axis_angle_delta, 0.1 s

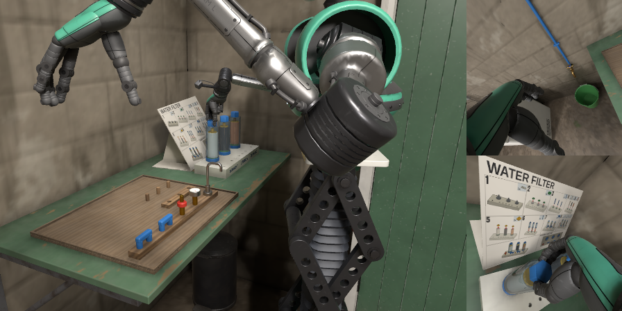R 377 -555 215, 1 0 -100, 44 -90 1, 32, tips 14 23 124, 23 71 125, 7 70 125, -10 40 58, -21 40 52. L 418 426 462, 0 0 -100, -100 0 0, 96, tips 15 12 123, 21 -106 124, 4 -106 125, -13 -107 122, -28 -104 102. Base. Camera 173 944 542, 7 -95 -30, -100 -8 1

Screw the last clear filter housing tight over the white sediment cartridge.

right position: 0.1 0.0 0.1; rotation: 0.00 0.00 -1.00 14.5; gripper: 1.7; thumb: 0.1 0.5 -0.1; index: 0.0 -0.2 -0.1; middle: 0.0 -0.3 -0.1; ring: 0.0 0.0 0.1; little: 0.1 0.0 0.0
left position: 0.0 0.0 0.0
base: 0.0 0.0 0.0
